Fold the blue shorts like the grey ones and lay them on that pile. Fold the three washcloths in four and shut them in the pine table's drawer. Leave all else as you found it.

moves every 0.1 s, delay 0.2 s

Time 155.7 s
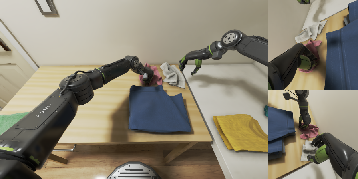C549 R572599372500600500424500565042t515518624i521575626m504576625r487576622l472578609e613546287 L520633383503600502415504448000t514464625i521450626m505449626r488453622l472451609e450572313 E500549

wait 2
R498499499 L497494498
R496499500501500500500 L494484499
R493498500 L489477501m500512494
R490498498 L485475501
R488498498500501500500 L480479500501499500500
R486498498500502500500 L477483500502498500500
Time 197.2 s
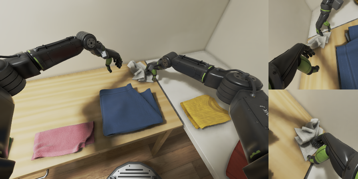C549 R526630394498600503450497587044t515517625i521576626m504576625r487577622l472579609e580568309 L469603382499600503427501432044t515483624i521424625m504423626r488423622l472422609e405553306 E500549

hold
hold
hold
hold
hold
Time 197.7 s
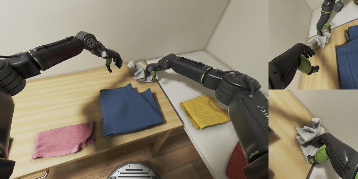C549 R526632394498600503450497586044t515517625i521576626m504576625r487577622l472579609e580568309 L469603382499600503427501432044t515483624i521424625m504423626r488423622l472422609e405553306 E500549

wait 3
R500499499
R500501499
R499502498
R500503498
R500503499
R500504499
Rt500501500
hold
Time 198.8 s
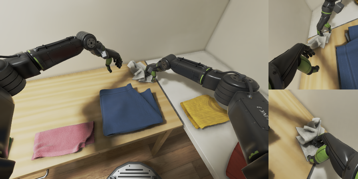C549 R526633394498600503450497587045t515516624i521576626m504576625r487577622l472579609e579569309 L469603382499600503427501432044t515483624i521424625m504423626r488423622l472422609e405553306 E500549

hold
R501504498
Rt500502500
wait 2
Rt500506500i500494500m500496501r500495500l500495500
R500504499t500505500
Ri500494500m500495500r500495500l500495500
Rt500505500i500494500m500494500r500495500l500495500
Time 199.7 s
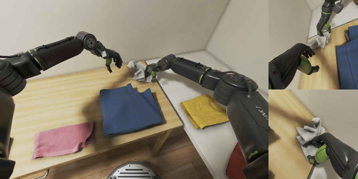C549 R526633394498600502450497587041t515518624i521573626m504574625r487574622l472576609e579569310 L469603382499600503427501432044t515483624i521424625m504423626r488423622l472422609e405554306 E500549

Ri500494500m500494500r500495500l500495500
Rt501505500i500493500m500495500r500495500l500495500
Rt501506500i500493500m500494500r500495500l500495500
Rt501506500i500493500m500494500r500495500l500495500
Rt501507500i500493500m500495500r500495500l500495500
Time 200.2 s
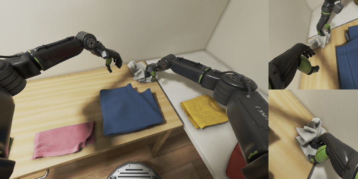C549 R525633395498600503450497587030t514520625i521564626m504566625r487566622l472568609e578569310 L469603382499600503427501432044t515483624i521424625m504423626r488423622l472422609e405554306 E500549

Rt501507500i500492500m500494500r500495500l500495500
Rt500507500i500492499m500494500r500495500l500495500
Rt500508500i500491499m500494500r500495500l500495500
Rt500508499i500492498m500494499r500495500l500495500
Rt500508500m500495500r500495500l501495500
